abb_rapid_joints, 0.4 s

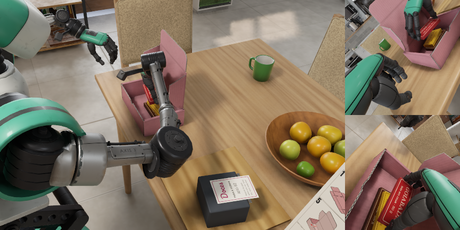R joints 76 16 -70 87 59 -61 -9, 552 99 852, 20 -6 -98, 33 94 1, 96, tips 16 -12 123, 21 105 124, 4 103 125, -13 103 122, -28 96 106. L joints 8 72 0 100 113 -51 -53, 512 343 867, 21 -23 -95, -63 71 -31, 26, tips 15 -26 124, 21 -67 125, 4 -68 126, -13 -68 122, -27 -70 109. Torso joints 199. Base. Camera -19 -704 1591, 49 58 -65, 78 -62 3
T_ROB_R: MoveAbsJ [75.5,16.0,-70.4,86.6,58.8,-61.0,-9.1], vmax, fine, tool0;
T_ROB_R: g_MoveTo 96.0;
T_ROB_R: Set_thumb [16.3,-12.4,123.0];
T_ROB_R: Set_index [20.7,105.2,124.4];
T_ROB_R: Set_middle [4.1,103.0,125.2];
T_ROB_R: Set_ring [-12.7,103.1,121.6];
T_ROB_R: Set_little [-27.7,96.5,106.4];
T_ROB_L: MoveAbsJ [7.9,71.9,0.5,100.3,112.9,-50.6,-53.4], vmax, fine, tool0;
T_ROB_L: g_MoveTo 26.3;
T_ROB_L: Set_thumb [15.1,-26.2,124.3];
T_ROB_L: Set_index [21.0,-67.5,125.4];
T_ROB_L: Set_middle [3.8,-67.6,125.6];
T_ROB_L: Set_ring [-12.8,-68.2,121.9];
T_ROB_L: Set_little [-27.3,-70.0,108.8];
Set_torso [199.2];
Set_base [0.0,0.0,0.0];

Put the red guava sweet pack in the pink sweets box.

T_ROB_R: MoveAbsJ [72.4,14.6,-71.9,81.8,57.1,-56.4,-11.8], vmax, fine, tool0;
T_ROB_R: g_MoveTo 86.2;
T_ROB_R: Set_thumb [14.3,12.6,127.0];
T_ROB_R: Set_index [20.7,92.2,127.4];
T_ROB_R: Set_middle [4.1,92.0,125.2];
T_ROB_R: Set_ring [-12.5,100.9,122.0];
T_ROB_R: Set_little [-27.8,96.9,106.5];
T_ROB_L: MoveAbsJ [7.8,71.9,0.6,100.4,112.9,-50.6,-53.4], vmax, fine, tool0;
T_ROB_L: g_MoveTo 26.0;
T_ROB_L: Set_thumb [15.3,-25.9,124.5];
T_ROB_L: Set_index [21.0,-66.8,125.4];
T_ROB_L: Set_middle [3.8,-67.7,125.6];
T_ROB_L: Set_ring [-12.9,-69.0,122.0];
T_ROB_L: Set_little [-27.5,-69.6,108.7];
